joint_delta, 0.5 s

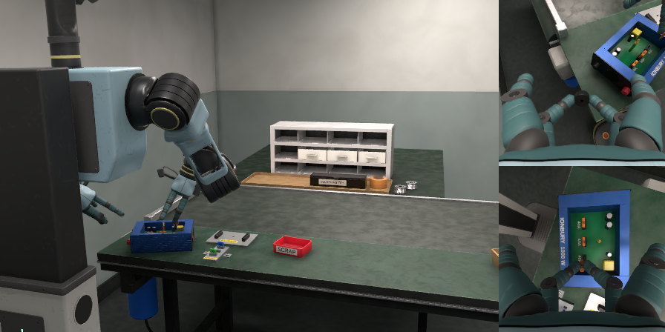R joints 36 7 -38 72 54 -96 18, 461 -10 96, -24 38 -89, 93 35 -10, 112, tips 19 -92 115, 19 92 115, -19 8 131, -19 -8 130. L joints -18 53 -22 128 18 -42 115, 420 195 100, 64 -30 -71, -43 -90 0, 112, tips 19 75 127, 19 -75 127, -19 -18 130, -19 18 130. Torso joints 742. Base. Camera -917 -730 591, 92 31 -22, 31 -95 -2

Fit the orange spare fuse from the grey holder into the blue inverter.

R502493494488494510494500t500500500i500500500m500489495r500511494 L500501500500501501500500t500500500i500500500m500517493r500483493 B500500500
